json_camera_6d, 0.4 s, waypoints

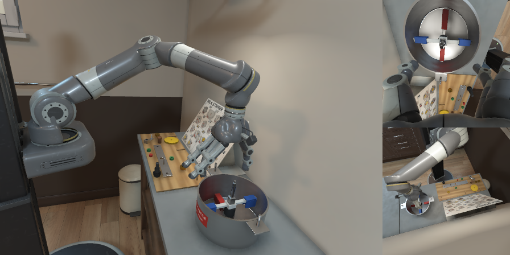R 109 129 655, -8 93 36, -93 5 -36, 133, tips 0 -80 176, 30 125 157, 0 77 178, -30 125 157. Camera 525, 9 -93 -36
{"arm": {"position": [0.109, 0.129, 0.655], "rotation": [0.352, 0.364, -0.862, -0.932, 0.054, -0.357], "gripper": 0.133, "thumb": [0.000, -0.080, 0.176], "index": [0.030, 0.125, 0.157], "middle": [0.000, 0.077, 0.178], "ring": [-0.030, 0.125, 0.157]}}

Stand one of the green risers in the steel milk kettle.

{"arm": {"position": [0.038, 0.107, 0.739], "rotation": [0.520, 0.347, -0.780, -0.849, 0.116, -0.515], "gripper": 0.105, "thumb": [0.000, -0.069, 0.176], "index": [0.030, 0.125, 0.157], "middle": [0.000, 0.057, 0.178], "ring": [-0.030, 0.125, 0.157]}}
